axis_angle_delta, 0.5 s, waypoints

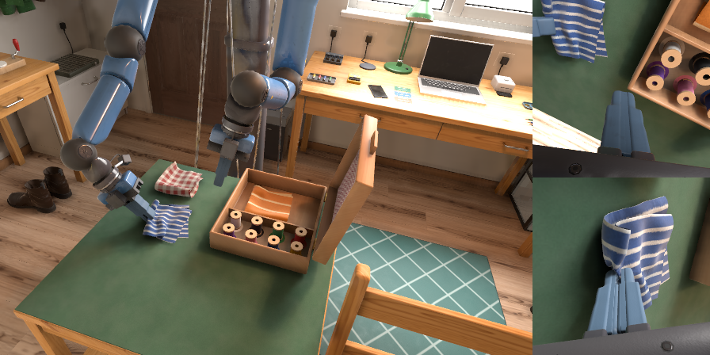R 569 -52 807, -14 60 -79, -30 74 61, 3. L 531 133 952, 27 -19 -94, -17 95 -24, 0. Base. Camera 1122 377 1465, -77 -17 -62, -28 96 8

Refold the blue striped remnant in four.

right position: 0.0 0.0 0.0; gripper: 0.4
left position: -1.5 6.2 7.0; rotation: 0.55 -0.74 -0.39 9.2; gripper: 0.0
base: 0.0 0.0 0.0
